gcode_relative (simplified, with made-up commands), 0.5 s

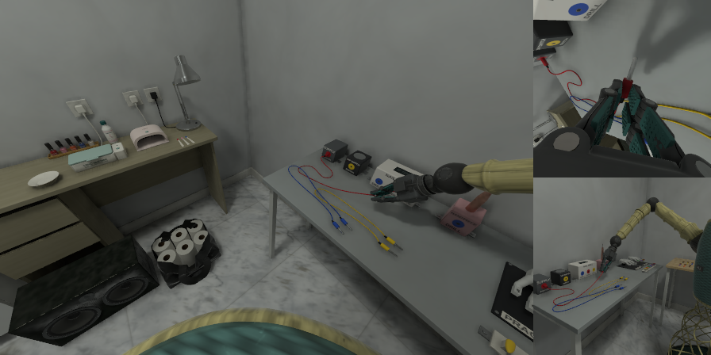R 741 -219 84, 34 49 -80, -85 -20 -49, 12. Base. Camera 130 26 604, 72 24 -65, 32 -95 0

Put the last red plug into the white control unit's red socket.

G91 G1 X27.1 Y-32.3 Z-23.8 A-11.4 B-14.6 C24.8 S0.3
